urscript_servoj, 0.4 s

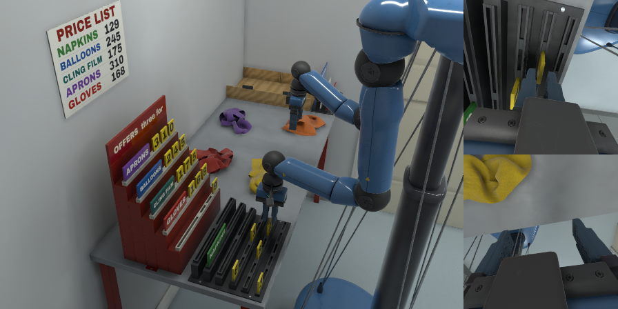R joints 24 -4 118 0 -114 -23, 371 -342 212, 0 0 -100, 0 -100 0, 94. L joints -17 -14 106 0 -92 -73, 338 137 92, 0 0 -100, -100 -1 0, 18. Torso joints 845. Base. Camera 66 1286 1097, 28 -79 -54, -94 -34 1
servoj([0.4106, -0.0676, 2.0634, 0.0012, -1.9950, -0.4094]) # right
rq_move(0) # right
servoj([-0.2978, -0.2379, 1.8414, -0.0038, -1.6038, -1.2667]) # left
rq_move(207) # left
set_torso([0.845])
set_base([0.000, 0.000, 0.0000])

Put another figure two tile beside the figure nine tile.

servoj([0.4104, -0.0667, 2.0619, 0.0012, -1.9948, -0.4092]) # right
servoj([-0.3005, -0.2282, 1.7695, -0.0037, -1.5421, -1.2636]) # left
set_base([0.000, 0.000, -0.0002])
